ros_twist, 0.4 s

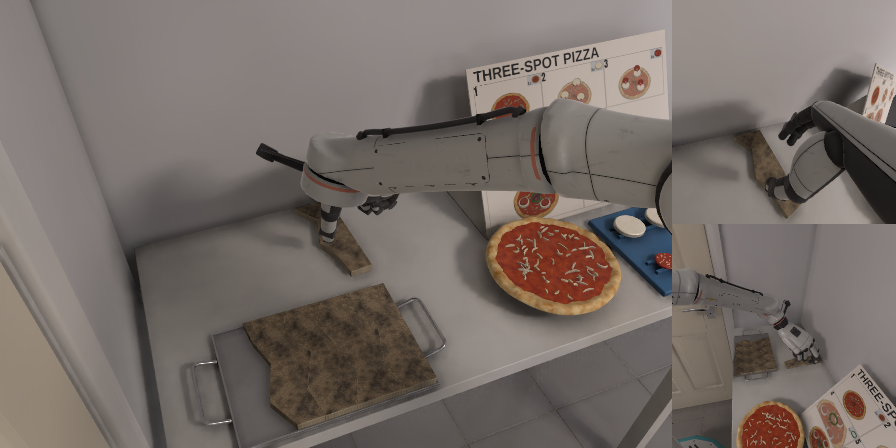R 700 -296 66, 22 -11 -97, -7 -99 10, 77, tips 21 18 177, 33 116 178, 9 116 178, -14 57 94, -30 56 84. Base. Camera 403 384 726, 31 -67 -68, -91 -41 -1

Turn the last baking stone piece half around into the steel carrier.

twist: {linear: {x: -0.001, y: 0.001, z: -0.025}, angular: {x: 0.04, y: -0.44, z: -0.79}}
gripper: {position: 0.077}
thumb: {thumb_x: 0.000, thumb_y: 0.000, thumb_z: 0.000}
index: {index_x: 0.000, index_y: 0.000, index_z: 0.000}
middle: {middle_x: 0.000, middle_y: 0.000, middle_z: 0.000}
ring: {ring_x: 0.000, ring_y: 0.000, ring_z: 0.000}
little: {little_x: 0.000, little_y: 0.000, little_z: 0.000}
cmd_vel: {linear: {x: 0.000, y: 0.000}, angular: {z: 0.000}}
